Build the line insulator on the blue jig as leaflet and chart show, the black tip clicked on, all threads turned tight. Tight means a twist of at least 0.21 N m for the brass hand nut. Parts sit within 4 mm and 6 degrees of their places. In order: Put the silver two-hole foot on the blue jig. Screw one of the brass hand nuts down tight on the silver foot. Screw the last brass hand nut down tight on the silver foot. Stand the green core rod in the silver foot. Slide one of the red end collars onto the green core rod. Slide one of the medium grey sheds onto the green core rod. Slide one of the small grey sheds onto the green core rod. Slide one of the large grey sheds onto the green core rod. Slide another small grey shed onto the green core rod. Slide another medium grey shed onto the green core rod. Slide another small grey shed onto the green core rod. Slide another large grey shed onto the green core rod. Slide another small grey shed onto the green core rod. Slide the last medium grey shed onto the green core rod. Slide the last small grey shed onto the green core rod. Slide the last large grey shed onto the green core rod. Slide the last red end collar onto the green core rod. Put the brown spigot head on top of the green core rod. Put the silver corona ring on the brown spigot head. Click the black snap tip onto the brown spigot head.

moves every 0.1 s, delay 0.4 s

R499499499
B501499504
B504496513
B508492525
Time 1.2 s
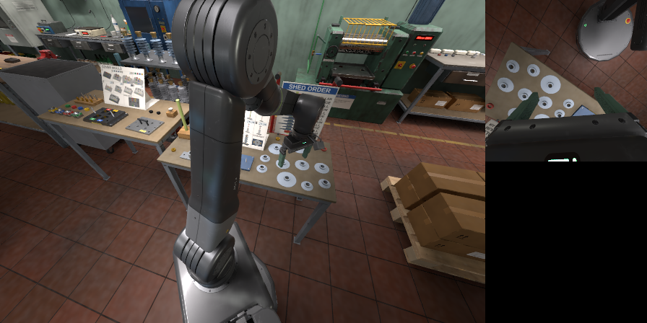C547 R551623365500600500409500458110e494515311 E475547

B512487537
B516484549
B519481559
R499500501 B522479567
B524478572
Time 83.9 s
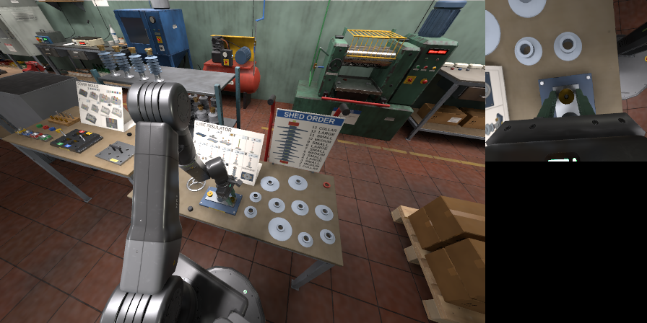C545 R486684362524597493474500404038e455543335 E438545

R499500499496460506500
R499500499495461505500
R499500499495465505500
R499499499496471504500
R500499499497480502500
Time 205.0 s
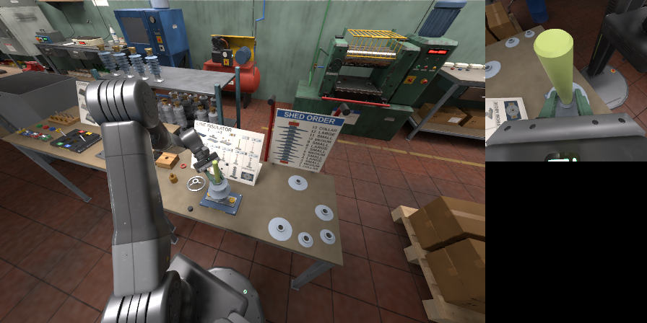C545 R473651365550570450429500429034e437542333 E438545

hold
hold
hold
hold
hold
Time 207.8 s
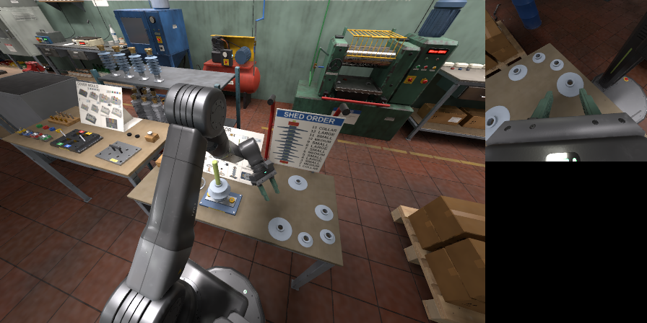C545 R532654349543571444421500439052e476543330 E438545

R542525465500495499500
R535528473500496500500
R526528482501497500500
R514523492
R505516497
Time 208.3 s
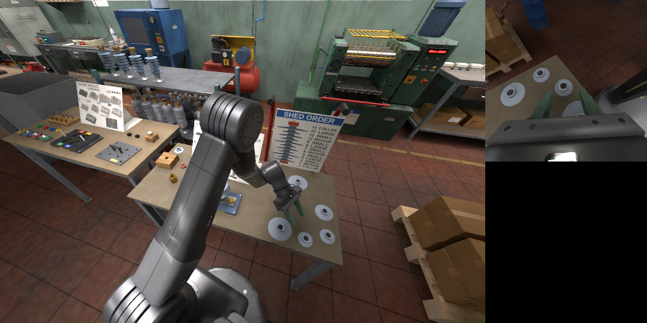C545 R559665324548571448426500432052e496546322 E438545

R501509499
R500505500
hold
hold
hold
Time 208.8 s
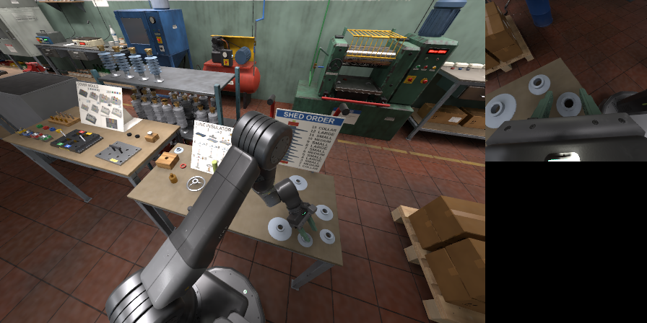C545 R572678316550571450429500429052e509555320 E438545

hold
hold
R498499500
hold
R498499500
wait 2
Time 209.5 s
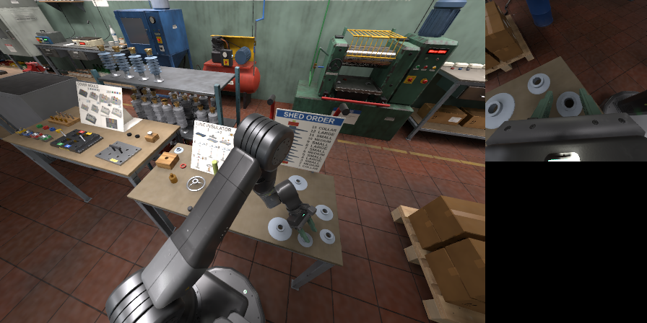C545 R572680316550571451429500429052e510557321 E438545

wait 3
R498504499
R497509499499500500500
R497514499
R498517499499500499500
R498515498
R499511499
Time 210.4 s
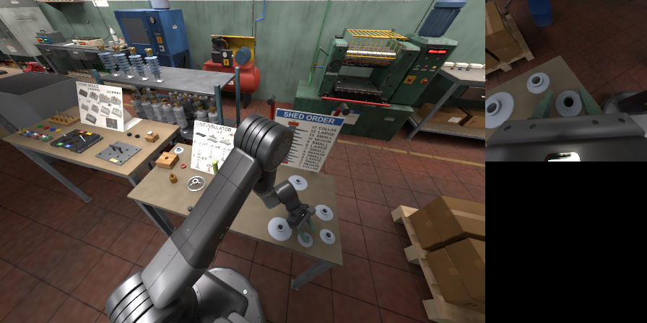C545 R571681316550571451429500429052e510557321 E438545

R499506500
R499503500
hold
hold
R499499499500500500476
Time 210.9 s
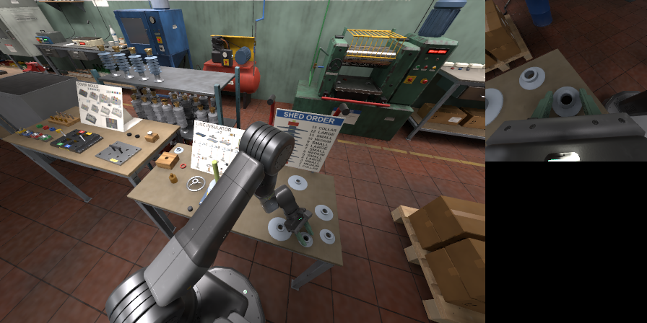C545 R571688316550570449429500429052e513563324 E438545

hold
hold
hold
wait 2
R499500500501500500495
hold
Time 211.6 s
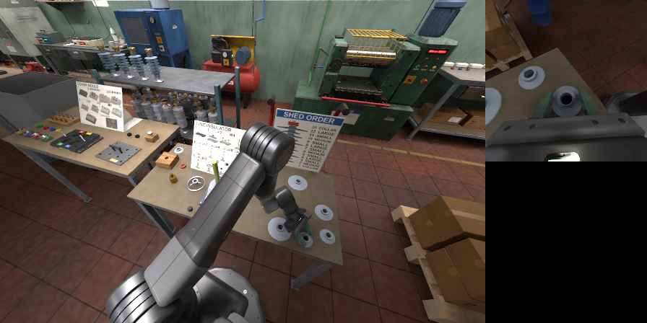C545 R571689316550570449429500429039e513564324 E438545

R499500500500500500490
hold
hold
hold
hold
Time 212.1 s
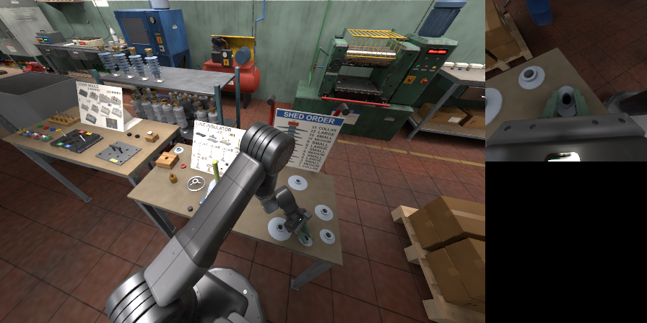C545 R571689316550571450429500429026e513564324 E438545

R499493500
R498484500
R496471501
R491460503
R480452509
R469450515
R461452519
R457455521
